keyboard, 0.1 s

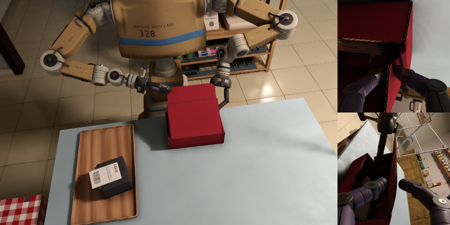R -58 857 852, 96 18 -21, 4 -85 -53, 14, tips 0 -17 144, 0 14 144. L 142 953 819, -20 69 -69, 97 23 -5, 0, tips 0 6 145, 0 -7 146. Base. Camera 1054, -5 76 65, 100 7 0

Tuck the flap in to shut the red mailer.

R> d3 x7 thumb 0 -6 2 index 0 10 4
